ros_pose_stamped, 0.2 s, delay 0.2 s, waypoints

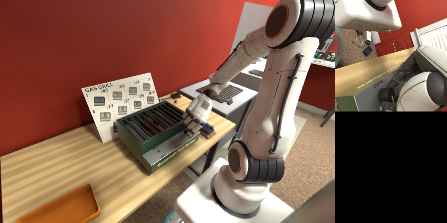R 374 -98 890, 36 22 -91, -50 87 2, 13, tips 21 43 177, 22 92 178, 9 64 89, -14 61 80, -31 60 73. Base. Camera 37 399 1401, 58 -58 -57, -67 -74 7
pose: {position: {x: 0.3740, y: -0.0976, z: 0.8899}, orientation: {x: -0.248, y: 0.944, z: 0.064, w: 0.207}}
gripper: {position: 0.0134}
thumb: {thumb_x: 0.0212, thumb_y: 0.0434, thumb_z: 0.1766}
index: {index_x: 0.0223, index_y: 0.0921, index_z: 0.1780}
middle: {middle_x: 0.0095, middle_y: 0.0642, middle_z: 0.0890}
ring: {ring_x: -0.0143, ring_y: 0.0614, ring_z: 0.0798}
little: {little_x: -0.0311, little_y: 0.0595, little_z: 0.0725}
base: {forward: 0.0000, left: 0.0000, turn_left: 0.000}

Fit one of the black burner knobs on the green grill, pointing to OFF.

pose: {position: {x: 0.3741, y: -0.0976, z: 0.8895}, orientation: {x: -0.249, y: 0.943, z: 0.060, w: 0.212}}
gripper: {position: 0.0153}
thumb: {thumb_x: 0.0204, thumb_y: 0.0423, thumb_z: 0.1766}
index: {index_x: 0.0221, index_y: 0.0932, index_z: 0.1780}
middle: {middle_x: 0.0095, middle_y: 0.0636, middle_z: 0.0898}
ring: {ring_x: -0.0145, ring_y: 0.0618, ring_z: 0.0795}
little: {little_x: -0.0304, little_y: 0.0595, little_z: 0.0725}
base: {forward: 0.0002, left: 0.0004, turn_left: -0.001}
